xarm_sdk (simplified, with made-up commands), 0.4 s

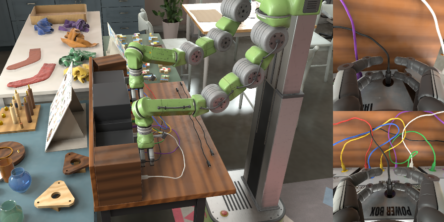R 604 -4 159, 0 0 -100, -1 100 0, 22, tips 18 -19 131, 18 19 130, -18 19 131, -18 -19 131. L 602 309 41, -1 13 -99, 0 99 13, 22, tips 19 19 131, 18 -19 131, -18 -19 131, -18 19 131. Base. Camera 733 1473 1022, -15 -84 -53, -98 17 1
right.set_servo_cartesian([603.6, -4.3, 158.6, -180.0, -0.3, -179.5])
right.set_gripper_position(148)
right.move_thumb(18.2, -19.0, 130.7)
right.move_index(18.4, 18.9, 130.5)
right.move_middle(-18.4, 19.3, 130.7)
right.move_ring(-18.4, -18.7, 130.8)
left.set_servo_cartesian([601.9, 309.1, 41.1, 172.3, -0.3, -179.9])
left.set_gripper_position(146)
left.move_thumb(18.6, 18.8, 130.5)
left.move_index(18.4, -18.8, 130.8)
left.move_middle(-18.4, -18.9, 130.7)
left.move_ring(-18.4, 19.5, 131.0)
base.move(0.0, 0.0, 0.0)

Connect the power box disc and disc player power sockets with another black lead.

right.set_servo_cartesian([552.2, -27.7, 188.1, -180.0, 0.0, -186.2])
right.set_gripper_position(140)
right.move_thumb(18.2, -18.2, 130.5)
right.move_index(18.4, 18.7, 130.2)
right.move_middle(-18.4, 18.9, 130.3)
right.move_ring(-18.4, -17.7, 130.8)
left.set_servo_cartesian([564.8, 309.2, 68.4, 172.4, 0.0, -176.5])
left.set_gripper_position(140)
left.move_thumb(18.6, 18.1, 130.5)
left.move_index(18.4, -18.7, 130.2)
left.move_middle(-18.4, -18.4, 130.1)
left.move_ring(-18.4, 18.5, 130.2)
base.move(-1.0, 0.0, 0.0)
